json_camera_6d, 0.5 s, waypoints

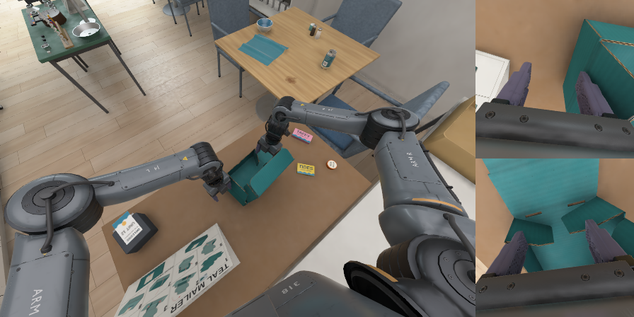R 137 -9 799, -12 58 80, 68 64 -37, 85. L -69 148 694, 12 55 83, 72 -63 31, 66. Base. Camera 807, 0 -42 -91
{"right": {"position": [0.137, -0.009, 0.799], "rotation": [0.728, -0.501, 0.468, 0.676, 0.639, -0.367], "gripper": 0.085}, "left": {"position": [-0.069, 0.148, 0.694], "rotation": [-0.688, -0.554, 0.469, 0.715, -0.626, 0.310], "gripper": 0.066}, "base": [0.000, 0.000, 0.000]}

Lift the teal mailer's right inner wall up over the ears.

{"right": {"position": [0.139, 0.005, 0.808], "rotation": [0.723, -0.507, 0.469, 0.686, 0.610, -0.398], "gripper": 0.085}, "left": {"position": [-0.049, 0.140, 0.717], "rotation": [-0.685, -0.558, 0.468, 0.715, -0.637, 0.287], "gripper": 0.070}, "base": [0.000, 0.000, -0.001]}
